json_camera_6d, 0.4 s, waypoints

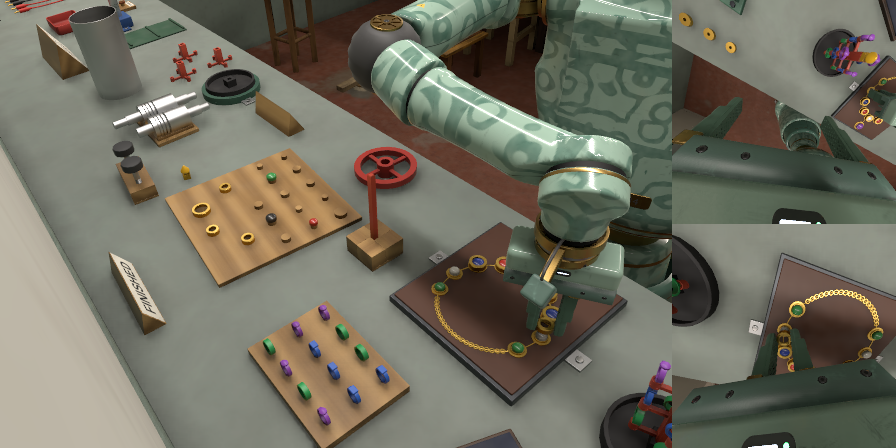R 249 114 656, 8 75 66, -92 -20 34, 20. L 466 52 431, 9 74 66, -82 -33 47, 110. Base. Camera 1450, -8 -75 -66
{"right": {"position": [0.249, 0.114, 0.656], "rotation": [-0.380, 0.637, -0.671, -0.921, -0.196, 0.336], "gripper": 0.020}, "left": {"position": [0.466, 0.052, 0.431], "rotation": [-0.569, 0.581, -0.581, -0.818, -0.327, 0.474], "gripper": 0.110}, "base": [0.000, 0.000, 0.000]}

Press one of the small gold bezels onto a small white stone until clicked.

{"right": {"position": [0.248, 0.120, 0.662], "rotation": [-0.392, 0.632, -0.669, -0.917, -0.206, 0.342], "gripper": 0.000}, "left": {"position": [0.466, 0.051, 0.432], "rotation": [-0.569, 0.581, -0.581, -0.818, -0.327, 0.474], "gripper": 0.110}, "base": [0.000, 0.000, 0.001]}
